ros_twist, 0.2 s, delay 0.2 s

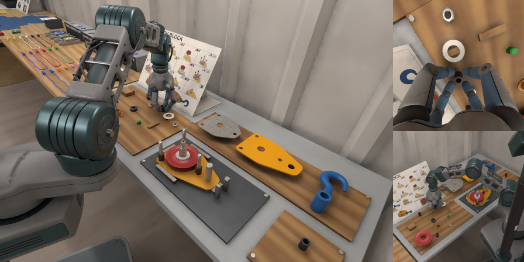R 520 355 27, 0 0 -100, -65 76 0, 30, tips 0 -25 158, 24 0 157, 0 24 158, -24 0 158. Base. Camera 252 -461 540, 38 70 -60, 90 -44 5

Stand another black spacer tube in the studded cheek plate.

twist: {linear: {x: 0.000, y: 0.000, z: 0.000}, angular: {x: 0.00, y: 0.00, z: 0.00}}
gripper: {position: 0.018}
thumb: {thumb_x: 0.000, thumb_y: 0.005, thumb_z: 0.000}
index: {index_x: 0.000, index_y: 0.000, index_z: 0.000}
middle: {middle_x: 0.000, middle_y: 0.000, middle_z: 0.000}
ring: {ring_x: 0.009, ring_y: 0.000, ring_z: 0.000}
cmd_vel: {linear: {x: 0.000, y: 0.000}, angular: {z: 0.00}}
